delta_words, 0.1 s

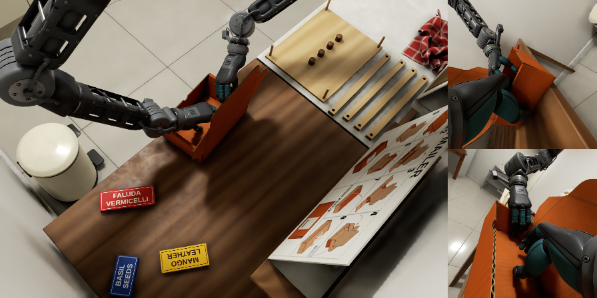R 4 1052 590, 32 94 10, 84 -33 44, 39, tips 15 21 125, 21 74 125, 4 74 126, -13 75 122. L 82 1052 684, 30 86 -42, 65 13 75, 22, tips 15 -36 124, 21 -74 126, 4 -72 126, -13 -69 122. Base. Camera 1079, 5 90 43, 100 -5 0

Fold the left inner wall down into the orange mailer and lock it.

R down 6 tipaway 0 open 11t502489501i500500500m500500500 L right 2 up 4 away 3 tipnear 1 cw 1 tipleft 1 close 22t505464480i499525493m500514495r501508497
